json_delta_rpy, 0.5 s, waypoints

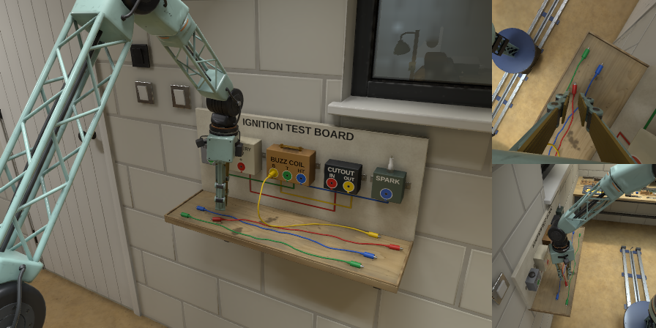R 772 29 76, -6 7 -100, 92 38 -3, 24. Camera -186 -646 706, 79 47 -39, 50 -86 -3

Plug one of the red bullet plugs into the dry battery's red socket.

{"arm": {"position": {"x": -1.6, "y": 7.4, "z": -50.9}, "rotation": {"roll": 0.6, "pitch": 0.0, "yaw": 1.8}}}
